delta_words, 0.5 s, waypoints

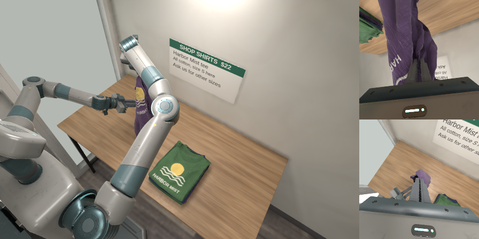R -189 738 917, 1 89 46, 97 10 -20, 3. L -219 982 911, 73 50 47, -55 0 84, 10. Base. Camera 1319, 3 78 63, 100 -4 0

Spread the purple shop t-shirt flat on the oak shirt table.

R right 0 close 3 L right 0 close 5 B500500500
